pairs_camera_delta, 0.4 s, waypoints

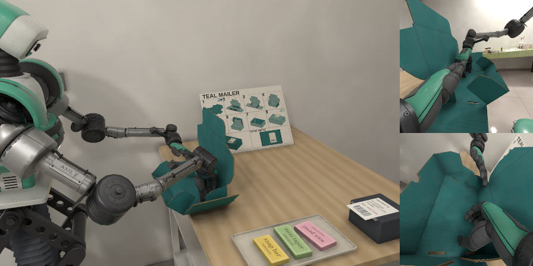R 10 223 1150, 6 93 35, 0 -35 94, 43, tips 15 17 124, 21 76 125, 4 76 125, -13 77 122, -28 78 109. L -93 151 1296, -10 92 -37, -64 23 73, 29, tips 55 -104 74, 26 -144 97, 4 -153 102, -18 -145 98, -38 -124 85. Base. Camera 624, -5 -94 -35

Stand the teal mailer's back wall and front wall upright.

R: position x=+0 y=+10 z=+3 rotation rx=+0.0 ry=-0.2 rz=+0.2 grip=-4 thumb thumb_x=+0 thumb_y=+3 thumb_z=+0 index index_x=+0 index_y=-1 index_z=+0 middle middle_x=+0 middle_y=-1 middle_z=+0 ring ring_x=+0 ring_y=+0 ring_z=+0 | L: position x=-8 y=+12 z=+2 rotation rx=-0.3 ry=-0.6 rz=+1.8 grip=+1 index index_x=+0 index_y=+0 index_z=+0 middle middle_x=+0 middle_y=+0 middle_z=+0 ring ring_x=+0 ring_y=+0 ring_z=+0 little little_x=-4 little_y=+4 little_z=+4 | base forward=+0 left=+0 turn_left=+0.0
